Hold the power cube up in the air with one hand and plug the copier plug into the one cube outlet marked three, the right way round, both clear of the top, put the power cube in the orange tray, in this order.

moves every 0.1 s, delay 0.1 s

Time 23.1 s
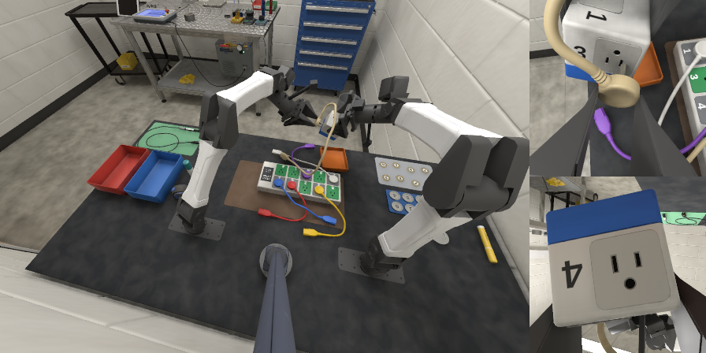C556 R561608387425538554456532416071 L549617391568569475456511411033

L504491493
L503491493
L503493493
L503495493500502499500
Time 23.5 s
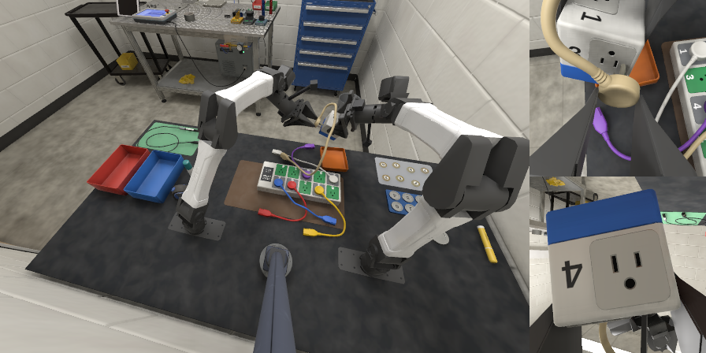C556 R561608387425538554456532416071 L550615391569569476456513411033

hold
hold
hold
hold
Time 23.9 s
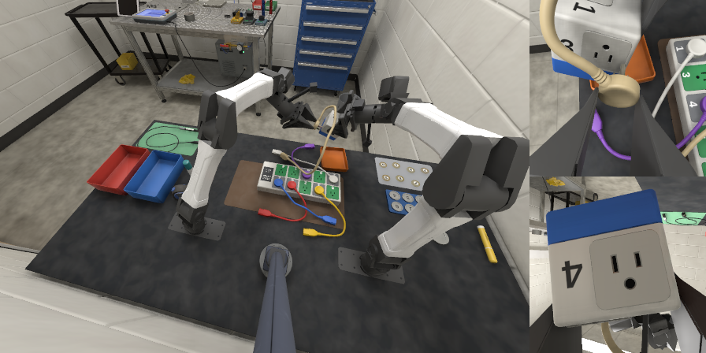C556 R561608387425538554456532416071 L550614390569569476456513411033

hold
hold
hold
hold
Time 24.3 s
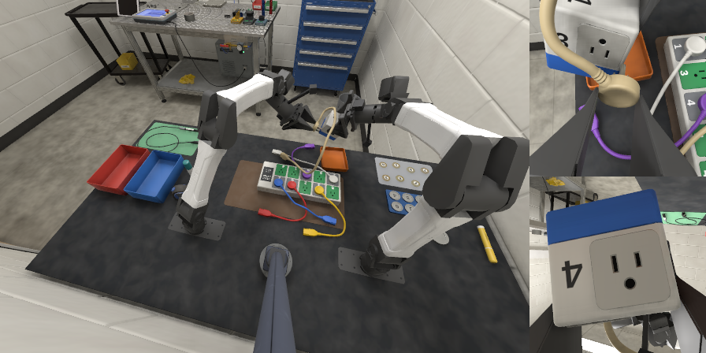C556 R561608387425538554456532416071 L550615390568569476456512411033

L498494497501501499500
L492492500502501498500
R492477506510497500500 L487489502504500497500
R486478508511495500500 L484488503505499496500
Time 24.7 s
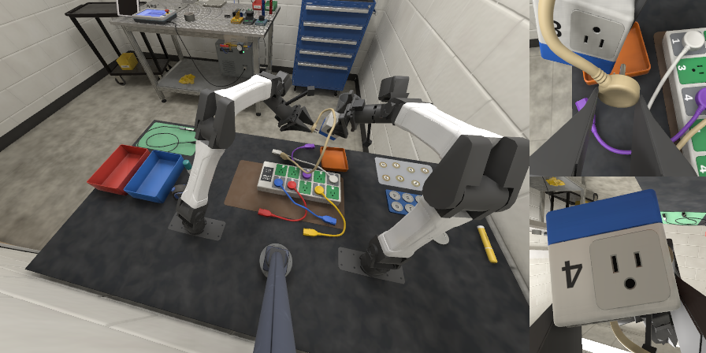C556 R560607387425538554456532416071 L547614392569569479458515411033

R482479509511494500500 L483486503506498495500
R480480511511493499500 L485487503507498494500
R478482511511493499500 L486488502508497495500
R478484511510493499500 L487490501507497496500
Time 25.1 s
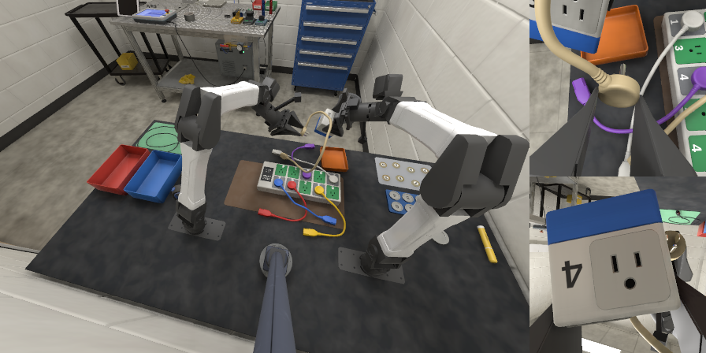C556 R554606389422537550463537415071 L540611395574567489464525410033

R480485511509494499500 L489491500506498496500
R484485511509495499500 L492492499505499496500
R490484509
hold
